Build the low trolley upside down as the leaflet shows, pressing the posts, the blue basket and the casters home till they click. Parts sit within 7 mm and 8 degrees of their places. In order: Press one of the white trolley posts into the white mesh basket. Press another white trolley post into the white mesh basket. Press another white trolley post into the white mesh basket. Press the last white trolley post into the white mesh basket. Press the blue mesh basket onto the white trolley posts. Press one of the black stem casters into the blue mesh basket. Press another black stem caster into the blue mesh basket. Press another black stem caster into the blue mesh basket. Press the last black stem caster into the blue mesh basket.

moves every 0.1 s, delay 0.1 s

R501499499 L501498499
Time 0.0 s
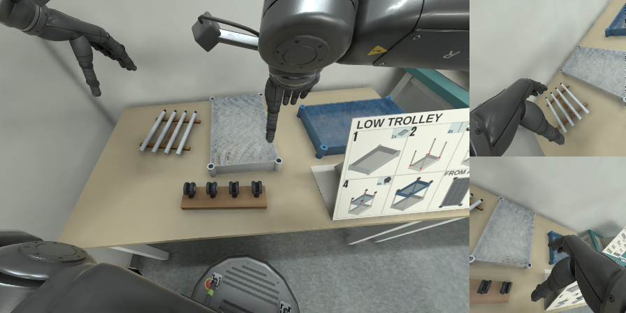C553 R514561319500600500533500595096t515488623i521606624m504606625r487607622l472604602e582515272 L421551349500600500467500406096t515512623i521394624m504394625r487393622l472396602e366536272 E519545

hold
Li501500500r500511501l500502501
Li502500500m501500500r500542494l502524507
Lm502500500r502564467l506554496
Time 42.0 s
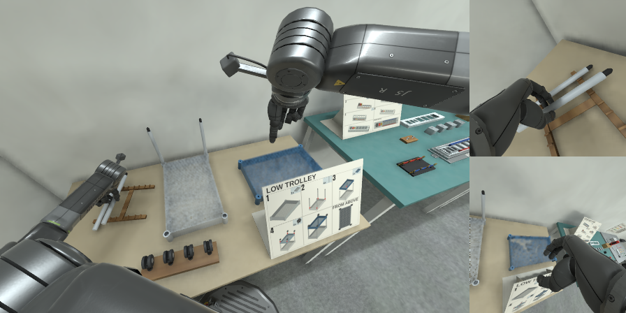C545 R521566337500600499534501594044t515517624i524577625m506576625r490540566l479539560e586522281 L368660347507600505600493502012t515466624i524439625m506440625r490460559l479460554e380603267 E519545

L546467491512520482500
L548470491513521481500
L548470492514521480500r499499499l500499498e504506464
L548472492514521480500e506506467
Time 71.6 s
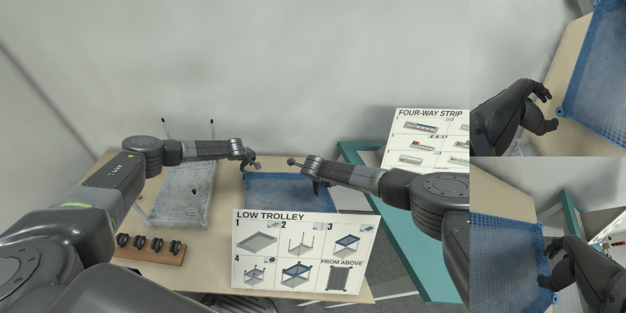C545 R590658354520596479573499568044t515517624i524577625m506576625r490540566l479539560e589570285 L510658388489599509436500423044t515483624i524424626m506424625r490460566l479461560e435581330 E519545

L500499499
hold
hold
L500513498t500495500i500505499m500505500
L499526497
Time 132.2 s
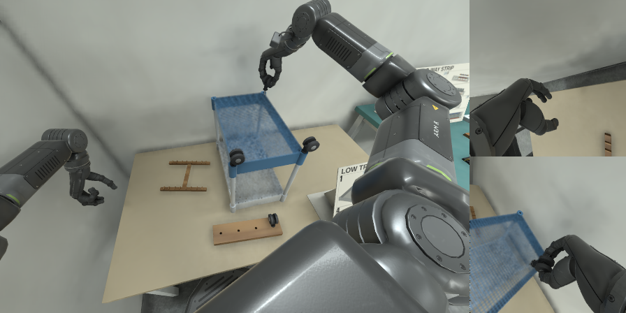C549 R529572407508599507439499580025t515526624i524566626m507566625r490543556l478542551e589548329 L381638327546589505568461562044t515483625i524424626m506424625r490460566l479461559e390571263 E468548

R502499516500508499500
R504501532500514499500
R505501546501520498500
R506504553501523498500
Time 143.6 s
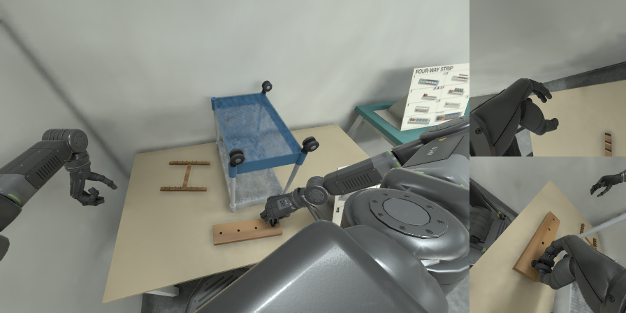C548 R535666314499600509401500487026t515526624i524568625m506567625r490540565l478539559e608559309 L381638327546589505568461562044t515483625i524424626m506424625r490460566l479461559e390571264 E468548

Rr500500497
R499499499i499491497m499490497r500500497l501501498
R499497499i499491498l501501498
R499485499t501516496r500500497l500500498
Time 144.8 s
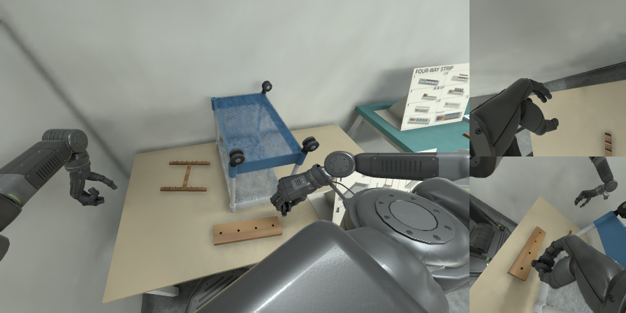C548 R541629313495600497401495490025t515527624i523567625m506566625r490541557l478542551e621548277 L381638327546589505568461562044t515483625i524424626m506424625r490460566l479461559e390571264 E468548

R521426499486502505500r499501499
R514428507486503503500
R504431518487505500500
R488439533489507496500
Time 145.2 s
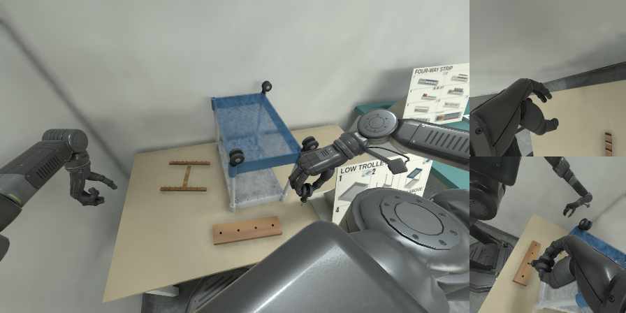C548 R547601315490598481401489495025t515527624i523567625m506566625r490542556l478542551e621546269 L381638327546589505568461562044t515483625i524424626m506424625r490460566l479461559e390571264 E468548

R473448545491508492500
R461458554494509489500
R455465557496510487500
R452472558498511487500
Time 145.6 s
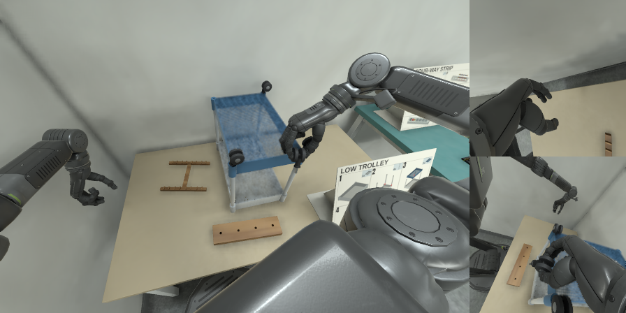C548 R535583333500596473400502507025t515527624i523567625m506566625r490542556l478542551e615549296 L381638327546589505568461562044t515483625i524424626m506424625r490460566l479461559e390571264 E468548

R451476559499511487500
R451480560501513488500e442515574
R452483561503516489500e440505561
R454487561506521490500
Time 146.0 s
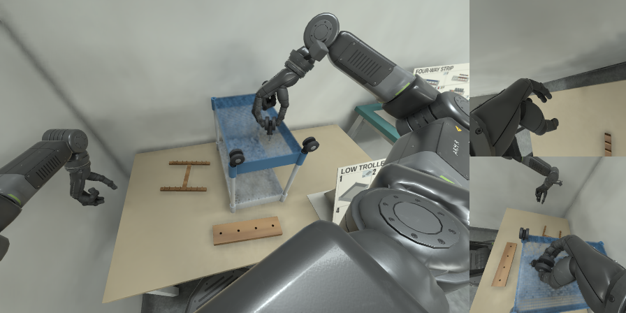C549 R518576357510595471404518523025t515527624i523567625m506566625r490542556l478542551e594555325 L381638327546589505568461562044t515483625i524424626m506424625r490460566l479461559e390571263 E468548

R455491562509524492500
R457494562511527493500
R458497563513529494500
R460499562514530495500
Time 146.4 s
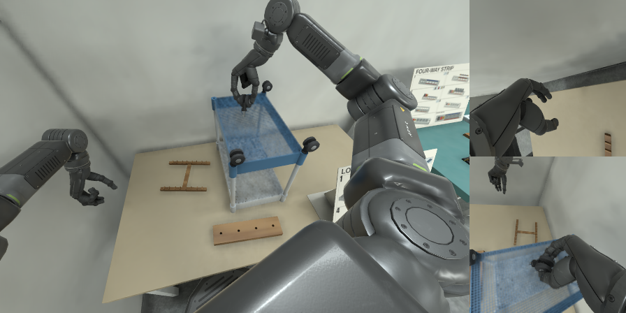C549 R502573381511597478420522556025t515527624i523567625m506566625r490542556l478542551e574553338 L381638327546589505568461562044t515483625i524424626m506424625r490460566l479461559e390571263 E468548

R460500562515530496500e450488517
R461500560516530496500
R462501560517531496500
R462503558516530496500
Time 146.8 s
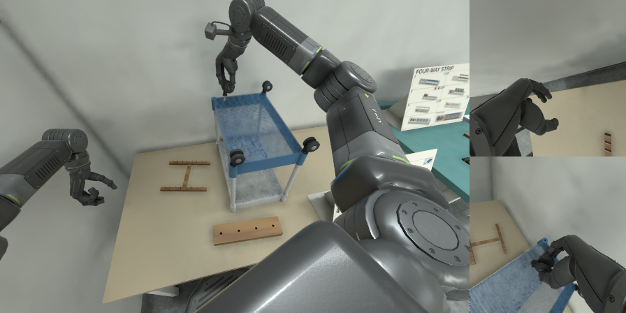C549 R489574402511599489446515583025t515527624i523567625m506566625r490542556l478542551e559549343 L381638327546589505568461562044t515483625i524424626m506424625r490460566l479461559e390571263 E468548

R465507554515528496500
R475513539512520497500
R487519521508512498500t500517495r500501500
R497517509
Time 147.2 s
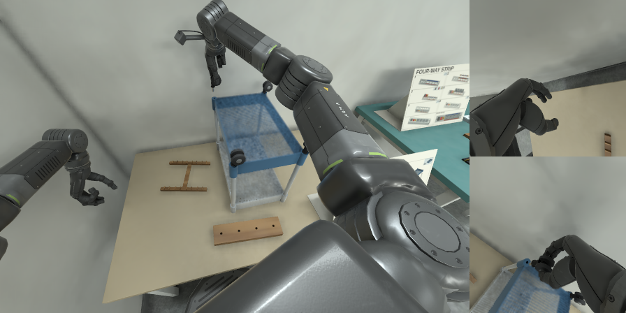C549 R478579422514599501477502597025t515527624i523567625m506566625r490542556l478542551e534548344 L382638327546589505568461562044t515483625i524424626m506424625r490460566l479461559e391571263 E468548

R500510503
hold
R500502499501501500500
hold
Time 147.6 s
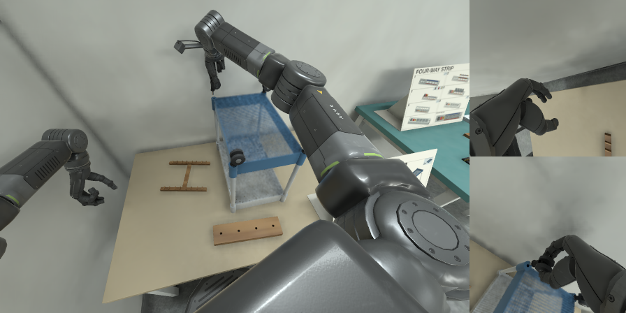C549 R477582423514599503478500598025t515527624i523567625m506567625r490543556l478542551e533549345 L381638327546589505568461562044t515483625i524424626m506424625r490460566l479461559e390571263 E468548

hold
hold
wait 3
R501498498
hold
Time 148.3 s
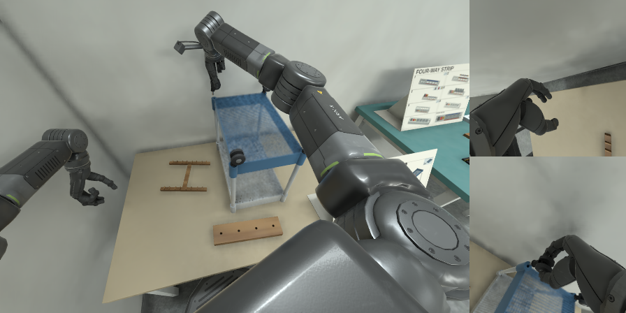C549 R477582423514599503479500598025t515527624i523567625m506567625r490543556l478542551e533549345 L381638327546589505568461562044t515483625i524424626m506424625r490460566l479461559e390571263 E468548

hold
R500498498
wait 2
R501504498499499499500
R502509499498499499500
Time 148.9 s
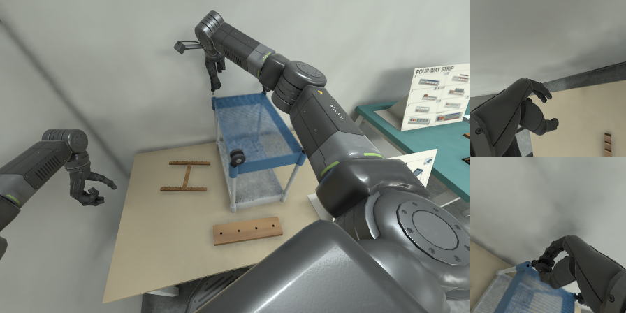C549 R477582423514599503478500598025t515527624i523567625m506567625r490543556l478542551e533549345 L381638327546589505568461562044t515483625i524424626m506424625r490460566l479461559e390571263 E468548

R502510499
R501507499
R500506498
R500506498
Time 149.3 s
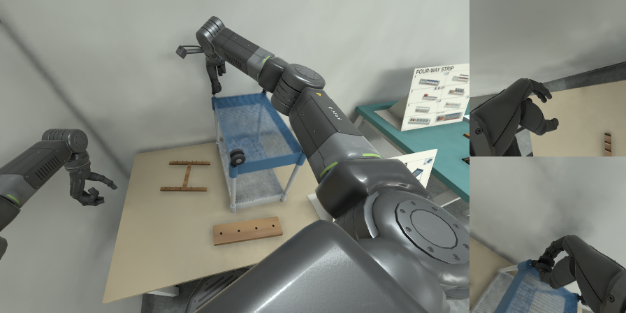C549 R478586423515599501478502597025t515527624i523567625m506567625r490543556l478542551e533551345 L381638327546589505568461562044t515483625i524424626m506424625r490460566l479461559e390571263 E468548

Re500499499
hold
hold
hold
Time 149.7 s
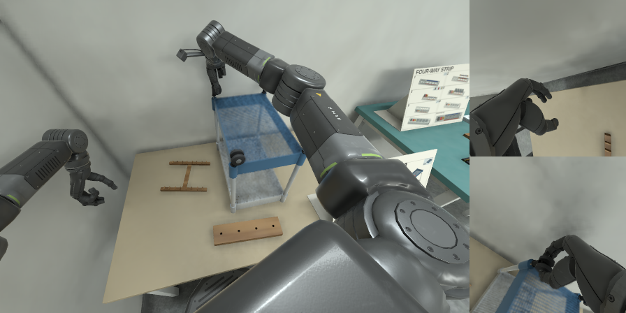C549 R478588423515599501478502598025t515527624i523567625m506567625r490543556l478542551e533551345 L381638327546589505568461562044t515483625i524424626m506424625r490460566l479461559e390571263 E468548

hold
R500505499t502526491i499488496m499487494l500500501
R500512499t504534486i498483494m499482492
R500516498t504535486
R501513498i498483494m499482492l501500500
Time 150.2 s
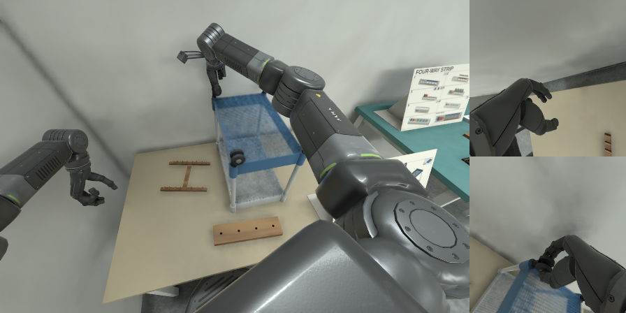C549 R477591423515599501478502597024t515527624i523566625m506566625r490543556l478542551e534553345 L381638327546589505568461562044t515483625i524424626m506424625r490460566l479461559e390571263 E468548

R501513498
R500515499
R500515499
R501513499t505535485m500482493
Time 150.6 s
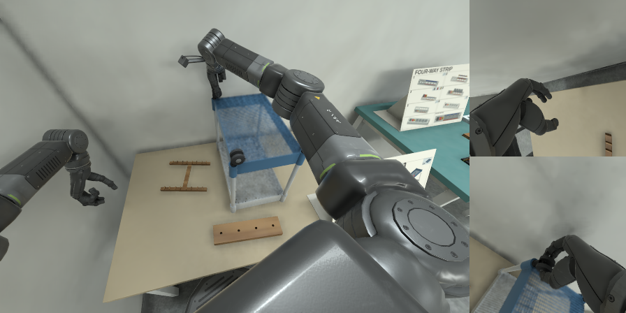C548 R477592424514599503478501598024t514527624i523566625m505566624r490543556l478542551e533554346 L381638327546589505568461562044t515483625i524424626m506424625r490460566l479461559e390571264 E468548

R501506499
R501500498
R501499498
hold
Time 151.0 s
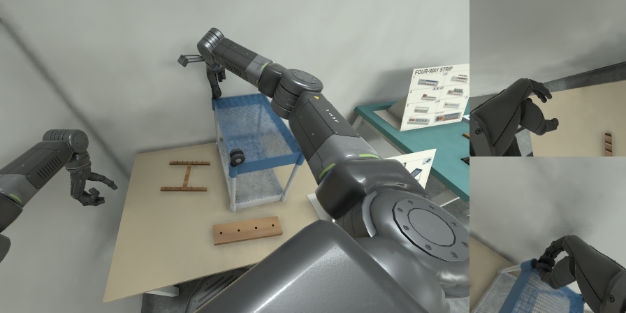C548 R477591424515599501478502598024t515528624i523566625m506566625r490543556l478542551e533553345 L381639327546589505568461562044t515483625i524424626m506424625r490460566l479461559e391571264 E468548

hold
R501498498
hold
R500498498
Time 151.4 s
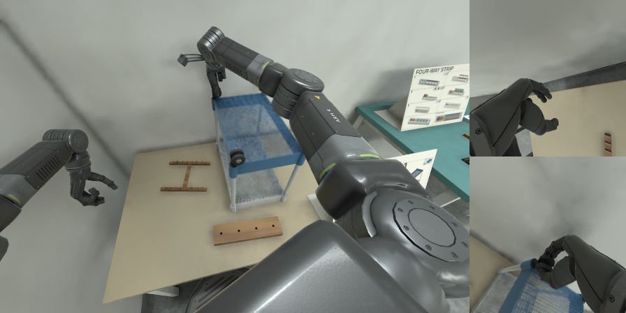C549 R477591423515599501478502598024t515528624i523567625m506566625r490543556l478542551e533553345 L381638327546589505568461562044t515483625i524424626m506424625r490460566l479461559e390571263 E468548

hold
Rt503530489i498485496m500484494
R500499498t501513497i499494499m500493498
R501500498t500499500i500501500m499500500
Rt500499500m499501500
Rt500499500i500502500m500502500
Rt500498500i500502500m500502500
